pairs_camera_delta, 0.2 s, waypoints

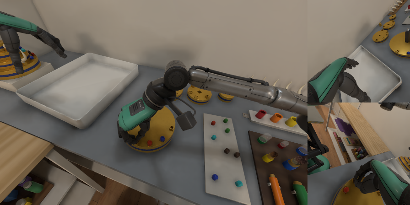R -53 106 376, -2 70 72, -96 19 -21, 0, tips 15 41 123, 24 54 124, 6 56 125, -10 40 63, -21 39 56. L -328 -122 372, -1 70 71, -57 58 -58, 96, tips 15 12 123, 21 -106 124, 4 -106 125, -13 -107 122, -28 -104 102. Base. Head -3 31. Camera 407, 1 -70 -71

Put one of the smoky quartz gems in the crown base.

R: position x=+10 y=-21 z=-21 rotation rx=-0.5 ry=+0.5 rz=-0.5 grip=+16 thumb thumb_x=+0 thumb_y=-11 thumb_z=+2 index index_x=+0 index_y=+10 index_z=+2 middle middle_x=+0 middle_y=+8 middle_z=+0 ring ring_x=+0 ring_y=+0 ring_z=+2 little little_x=+0 little_y=+0 little_z=+3 | L: position x=-1 y=+0 z=+1 rotation rx=-0.2 ry=+0.1 rz=-0.1 | base forward=+0 left=+0 turn_left=+0.0
